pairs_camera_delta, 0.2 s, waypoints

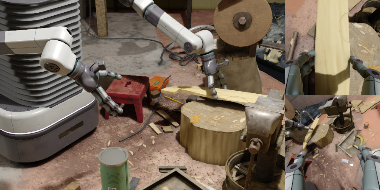R -82 -5 1220, 73 44 52, 1 76 -65, 126, tips 0 -75 146, 12 74 147, -12 74 147. L 329 -13 1627, 34 92 19, -46 34 -82, 84, tips 0 51 145, 12 -50 147, -12 -49 147. Camera 975, -2 -88 -47

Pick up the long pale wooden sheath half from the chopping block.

R: position x=+0 y=+0 z=+0 | L: position x=-4 y=-5 z=-5 rotation rx=-0.5 ry=+0.6 rz=-1.0 grip=-15 thumb thumb_x=+0 thumb_y=-13 thumb_z=+0 index index_x=+0 index_y=+11 index_z=+0 middle middle_x=+0 middle_y=+9 middle_z=+0
